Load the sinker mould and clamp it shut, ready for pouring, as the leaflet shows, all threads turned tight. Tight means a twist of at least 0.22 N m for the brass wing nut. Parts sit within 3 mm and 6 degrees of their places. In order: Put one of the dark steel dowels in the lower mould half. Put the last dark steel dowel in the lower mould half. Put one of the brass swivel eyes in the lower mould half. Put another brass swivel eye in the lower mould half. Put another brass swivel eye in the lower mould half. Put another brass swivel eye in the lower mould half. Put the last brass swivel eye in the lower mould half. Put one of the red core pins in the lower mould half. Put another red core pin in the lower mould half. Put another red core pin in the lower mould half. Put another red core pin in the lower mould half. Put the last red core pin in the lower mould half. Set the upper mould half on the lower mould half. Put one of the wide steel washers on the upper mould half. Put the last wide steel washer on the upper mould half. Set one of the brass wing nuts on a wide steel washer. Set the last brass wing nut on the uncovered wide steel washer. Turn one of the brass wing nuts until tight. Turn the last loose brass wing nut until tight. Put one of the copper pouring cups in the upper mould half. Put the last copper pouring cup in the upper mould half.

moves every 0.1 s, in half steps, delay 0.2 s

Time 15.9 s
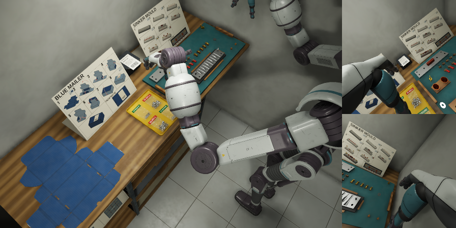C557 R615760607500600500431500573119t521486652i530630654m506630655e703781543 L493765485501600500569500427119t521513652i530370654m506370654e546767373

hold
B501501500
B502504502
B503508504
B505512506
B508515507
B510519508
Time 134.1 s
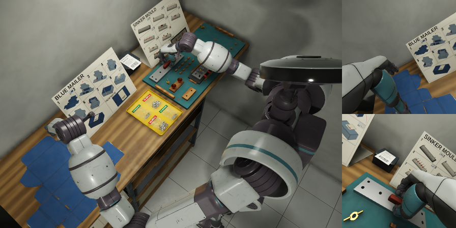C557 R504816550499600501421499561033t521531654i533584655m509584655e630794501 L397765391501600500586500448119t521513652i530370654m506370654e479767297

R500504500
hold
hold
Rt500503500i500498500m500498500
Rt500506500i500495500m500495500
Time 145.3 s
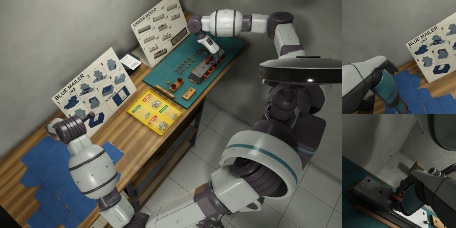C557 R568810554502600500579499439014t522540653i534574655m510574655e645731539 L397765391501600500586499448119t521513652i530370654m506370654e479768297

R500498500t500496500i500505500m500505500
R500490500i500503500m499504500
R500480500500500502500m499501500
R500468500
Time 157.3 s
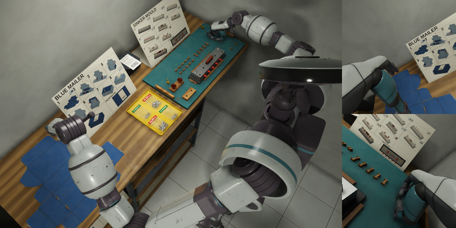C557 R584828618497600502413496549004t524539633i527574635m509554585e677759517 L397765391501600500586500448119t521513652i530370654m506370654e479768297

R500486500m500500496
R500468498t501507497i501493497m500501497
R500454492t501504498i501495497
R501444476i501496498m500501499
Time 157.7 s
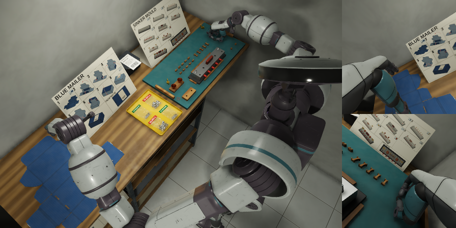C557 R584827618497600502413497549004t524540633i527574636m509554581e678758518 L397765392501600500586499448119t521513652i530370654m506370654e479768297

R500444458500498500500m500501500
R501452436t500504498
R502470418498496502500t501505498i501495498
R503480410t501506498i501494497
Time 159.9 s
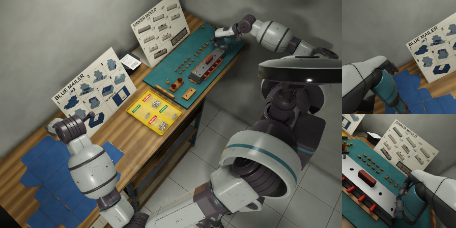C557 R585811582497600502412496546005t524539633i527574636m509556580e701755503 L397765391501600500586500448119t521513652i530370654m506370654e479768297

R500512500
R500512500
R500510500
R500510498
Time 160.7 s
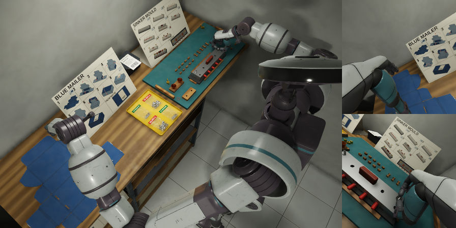C557 R585815582497600501412497547005t524539633i527574636m509556580e700757502 L397765391501600500586500448119t521513652i530370654m506370654e479768297

hold
Rt500502499i500498499
R500500500502500502500t500499500i500501500
hold
Rt500499500
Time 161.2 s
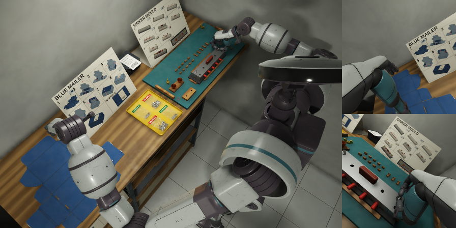C557 R585816582497600501412497547005t524539633i527574636m509556580e700757502 L397765391501600500586500448119t521513652i530370654m506370654e479768297

Rt500498500i500502500
R500498500t500497500i499504500m500499506
R500482500500500498500t500499500i499504500m500498509
R498464498m500499509
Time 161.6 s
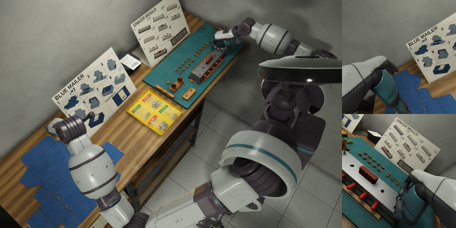C557 R585816582496600502412495547007t524538633i527576635m509556580e700757502 L397765391501600500586500448119t521513652i530370654m506370654e479768297

R491456487m500500506
R482462471498500498500m500500504
R463476448498502498500
R448490429500506500500
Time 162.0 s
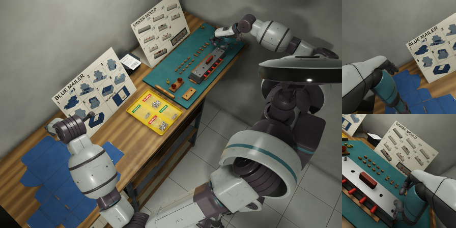C557 R584808580497600502412496547009t524537633i526579636m509554591e701756503 L397765391501600500586500448119t521513652i530370654m506370654e479768297

R440500417500510500500
R441502413500512500500
R439504413500512502500
R438504415500512502500
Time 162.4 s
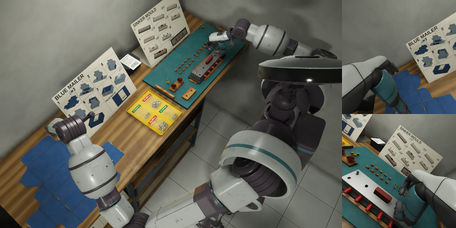C557 R573807565498600502414497551009t524537633i526579636m509554592e700757502 L397765391501600500586499448119t521513652i530370654m506370654e479768297

R438504415500514500500
R439504413498516500500
R439504413498516500500
R438504415500516500500m500500501
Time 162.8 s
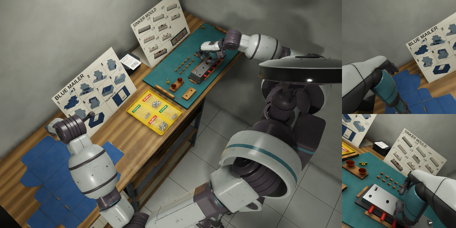C557 R559807546497600502420497560009t524537633i526579636m509554592e694765502 L397765391500600500586499448119t521513652i530370654m506370654e479768297

R438504415500514500500
R439504413500514500500
R439502413500514500500
R439504413500514500500
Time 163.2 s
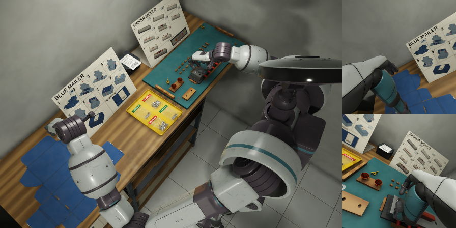C557 R546808528497600502428497569009t524537633i526579636m509554593e682777501 L397765391501600500586499448119t521513652i530370654m506370654e478768297

R438504415500514500500
R439504413500512500500
R440506415500510500500
R444514419500510500500e418548464
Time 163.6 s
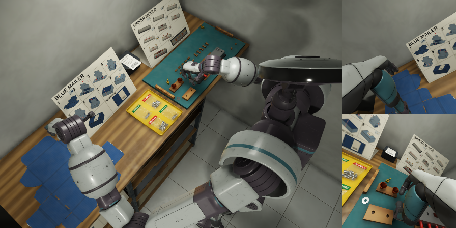C557 R533809509497600503436496577009t524537633i526579636m509554593e663792496 L397765391501600500586499448119t521513652i530370654m506370654e478768297

R455534436
R468550456
R483552477
R494540492
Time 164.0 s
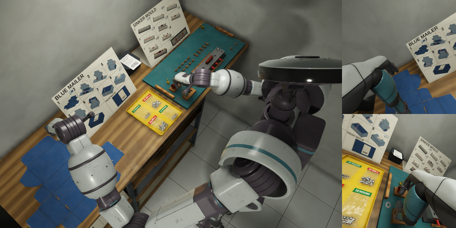C557 R522814494498600503441496580009t524537633i526579636m509554593e647802488 L397765391501600500586499448119t521513652i530370654m506370654e479768297

R500526498
R500514498
R500506500
hold
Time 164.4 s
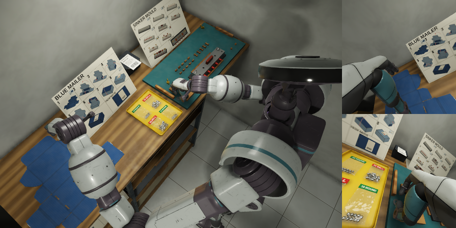C557 R521822492497600503440496580009t524537633i526579636m509554593e647805484 L397765392500600500586500448119t521513652i530370654m506370654e479768297

hold
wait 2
R502504502500502500500
R502510502
R502518502
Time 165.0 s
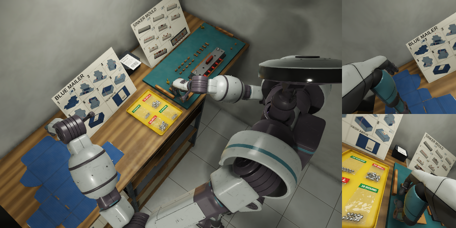C557 R521822492497600503440496580009t524537633i526579636m509554593e647805484 L397765391501600500586500448119t521513652i530370654m506370654e479768297

R500524500
R500524500
R500520500
R500512500
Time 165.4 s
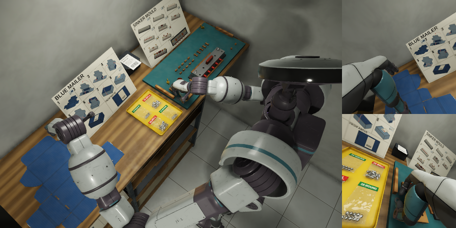C557 R521826492497600503441496581009t524537633i526579636m509554593e648805483 L397765391501600500586500448119t521513652i530370654m506370654e479768297

hold
R502504502498500498500
hold
hold
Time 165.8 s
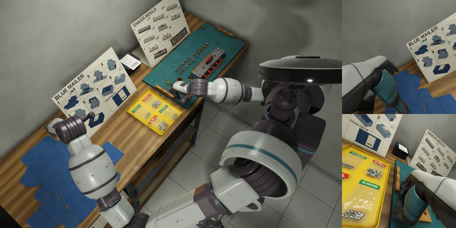C557 R521828492497600503441496581008t524538633i526579635m509554593e649806482 L397765391501600500586500448119t521513652i530370654m506370654e479768297

Rt500501500i500499500
Rt500504500i500496500
hold
R500502502i500496501
Rt500498500i500500501
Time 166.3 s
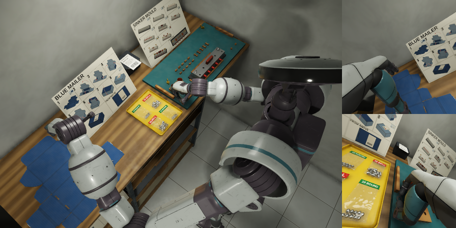C557 R521828492498600503441497581006t524539633i526577635m509554593e649806482 L397765391501600500586500448119t521513652i530370654m506370654e479768297

R500502500t500502499i500498499m500500499
Rt501505497i501495497m500500496
Rt501509497i501492497
Rm500500496
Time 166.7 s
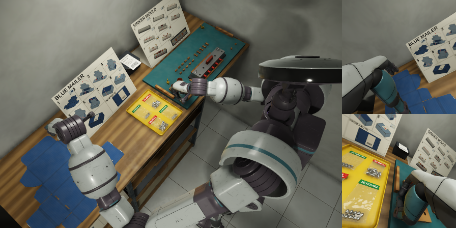C557 R521828492498600502441497581004t524540633i527575635m509554592e649806482 L397765391501600500586499448119t521513652i530370654m506370654e479768297

Rm500500496
Rm500500496
Rm500500496
hold
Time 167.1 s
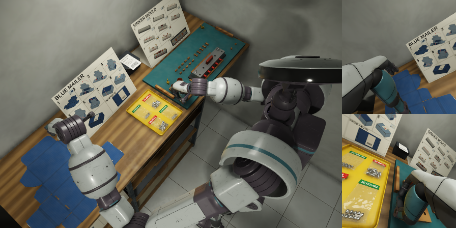C557 R521828492498600502441497581004t524540633i527575635m509554587e649806482 L397765391501600500586500448119t521513652i530370654m506370654e479768297

Rm500500496
R500496500
R500486500m500501497
R502468502t501507497i501493497m500501498
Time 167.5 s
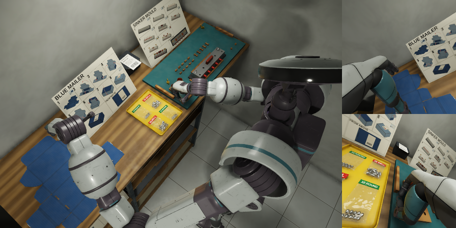C557 R521828492498600502441497581004t524540633i527575635m509554582e649806482 L397765391501600500586500448119t521513652i530370654m506370654e479768297

R506452508500498500500t501504498i501495498m500501498
R513444523500490500500i501496498m500501499
R524444539500484500500
R539456560500478500500t500504498e561440561
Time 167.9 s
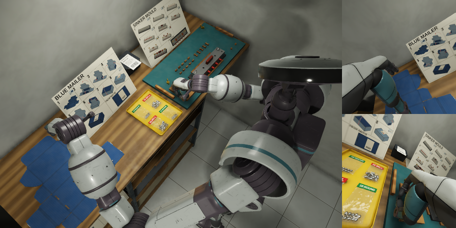C557 R522820493498600502440497580004t524540633i527575636m509555579e648805484 L397765391501600500586500448119t521513652i530370654m506370654e479768297

R548472577500472500500
R554482583498470500500t500505498i500495497
R556488583498470500500i501494497
R554486585500470502500t501506497
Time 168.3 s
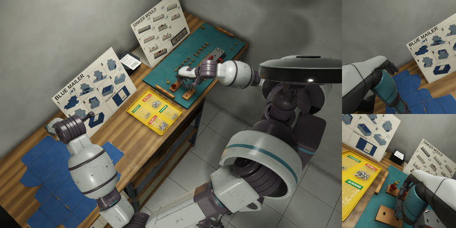C557 R530812507498600503426496568005t524540633i527575636m509556579e659793496 L397765391500600500586500448119t521513652i530370654m506370654e479767297

R552486585500472502500t501507497i501493497
R548490579498480502500t501508496i501492496
R542494568498486502500
R529504548t501509496i502491496
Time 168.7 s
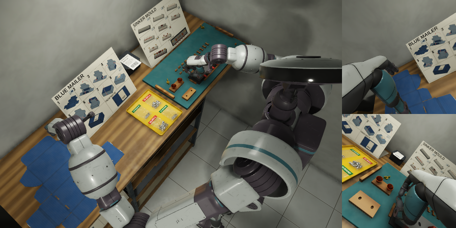C557 R541809524497600502414496551005t524540633i527574636m509556579e678773506 L397765391501600500586500448119t521513652i530370654m506370654e479767297

R517512527
R507512510
R502506504t501507498i501494497
Rt500504499i500496498
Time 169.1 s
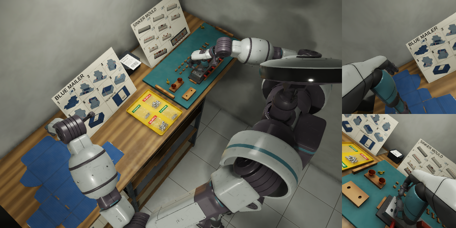C557 R547810533496600501412496547005t524540633i527574636m509556579e686763509 L397765391501600500586500448119t521513652i530370654m506370654e479767297

Rt500504498
hold
hold
hold
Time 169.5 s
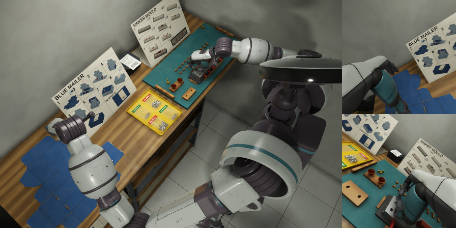C557 R547810533496600501412496547005t524540634i527574636m509556579e687764508 L397765391501600500586500448119t521513652i530370654m506370654e479767297

R500502500502500498500
hold
R500506500
R500510500
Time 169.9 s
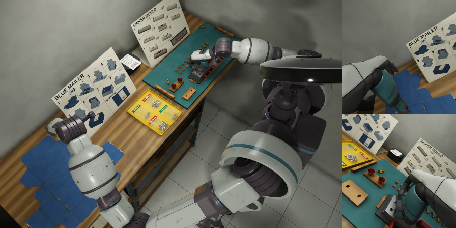C557 R547810533497600502412496547005t524540633i527574636m509556579e686764509 L397765391501600500586500448119t521513652i530370654m506370654e479767297

R500512500
R500512500
R500512500
R500512500
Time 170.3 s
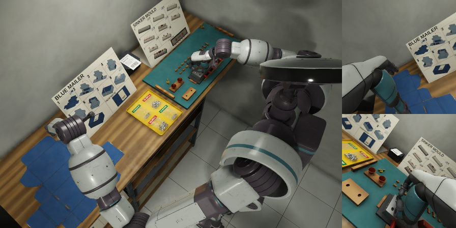C557 R547812533497600502412496547005t524540633i527574636m509556579e686764508 L397765391501600500586500448119t521513652i530370654m506370654e479767297

R500510500
R500510500
R500508500
R500506500
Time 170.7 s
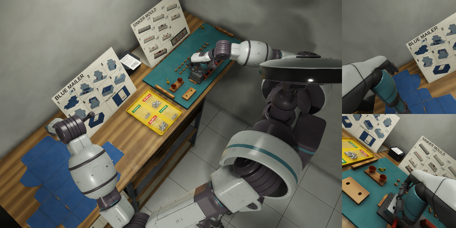C557 R547815533497600502412497547005t524540633i527574636m509556579e686766507 L397765391501600500586500448119t521513652i530370654m506370654e479767297

hold
Rm500500501
Rt501506498i501495498
Rm501500500
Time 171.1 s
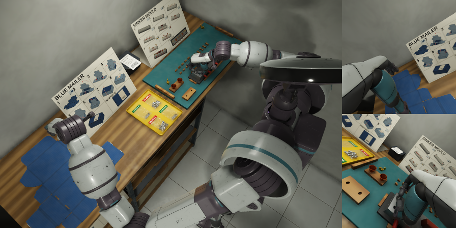C557 R547816533497600502412496547005t524540633i527574636m509556579e686766507 L397765391501600500586500448119t521513652i530370654m506370654e479767297

Rt500502499i500498499m500500499
R500502500502500502500t500499500i499500500
Ri500501500
Rt500499500
Rt500498500i500502500
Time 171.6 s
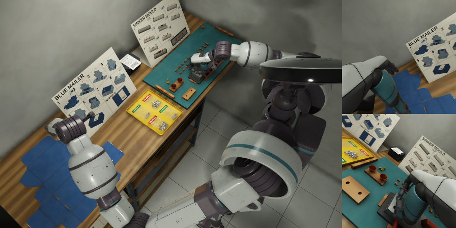C557 R547816533496600503412495547005t524539633i527574635m509556579e686766507 L397765391501600500586500448119t521513652i530370654m506370654e479767297

Rt500497500i500503500
R500488500t500496500i499504500
R500468500498498498500t500496500i499504500
R486464497498492498500t500499500m500499505
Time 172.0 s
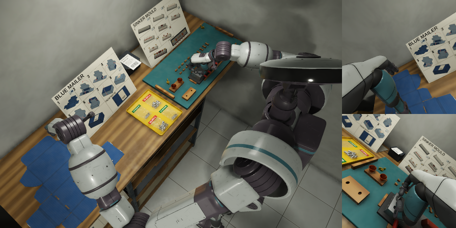C557 R547816533496600503412495547008t524538633i527577635m509556579e687766506 L397765391501600500586500448119t521513652i530370654m506370654e479767297

R466476492500484498500t500501500i500501500m500498509
R447492485500470500500m500498509
R431498482500456500500t500501500m500500507
R427502480498450500500i500499500m500501505
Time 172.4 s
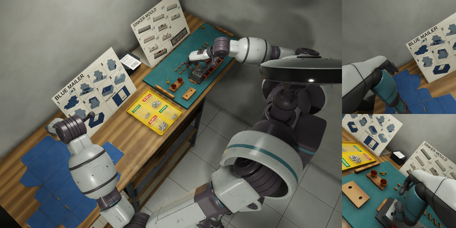C557 R543810532497600503408497539010t524536633i526580635m509554586e684763511 L397765391500600500586500448119t521513652i530370654m506370654e479767297

R429504480498446500500t500501500
R433504480498446502500m500500502
R433504482498446502500
R431506480498446502500
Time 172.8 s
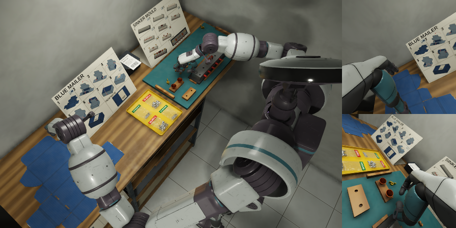C557 R527810528498600502400498502009t524537633i526579635m509554592e670762519 L397765392501600500586499448119t521513652i530370654m506370654e479767297

R425506478498446500500
R427514480500452500500
R435526482500462500500
R457534488498478500500
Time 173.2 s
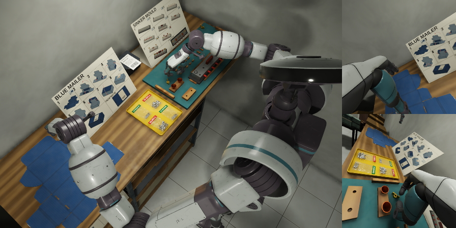C557 R512812523497600500407498463009t524537633i526579635m509554592e650767522 L397765391500600500586499448119t521513652i530370654m506370654e479767297

R480534493
R496524498500498502500
R502514500
hold
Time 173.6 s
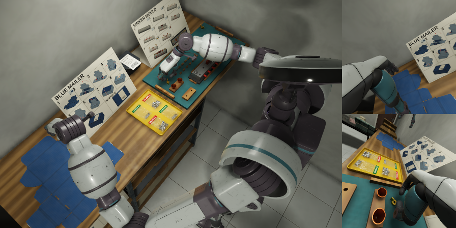C557 R504819521498600499413498450009t524537633i526579635m509554592e637773520 L397765391501600500586499448119t521513652i530370654m506370654e479767297

hold
hold
hold
R500500500
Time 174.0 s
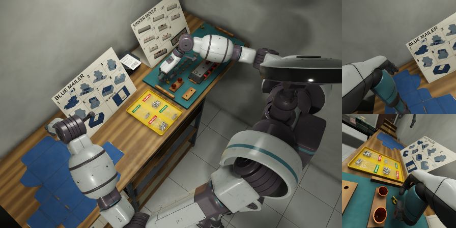C557 R504820521497600499414497450009t524537633i526579635m509554592e637773520 L397765391501600500586500448119t521513652i530370654m506370654e479767297

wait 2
R500504498500506500500
R500510498500508500500
R502518498500506500500
R500524498
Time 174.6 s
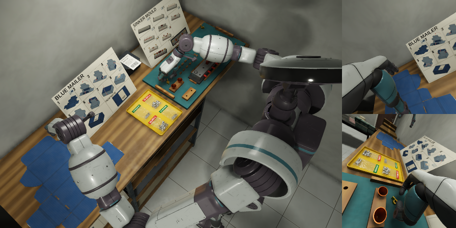C557 R504820521497600499413497451009t524537633i526579635m509554592e637774520 L397765391501600500586500448119t521513652i530370654m506370654e479767297

R500526498
R500520500
R500510500
R500504500
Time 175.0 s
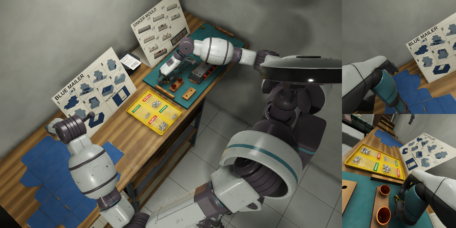C557 R505825521497600499411497454009t524537633i526579635m509554592e638775518 L397765391501600500586500448119t521513652i530370654m506370654e479767297

hold
hold
Rt500501500i500498500
Rt500504500i500495500
hold
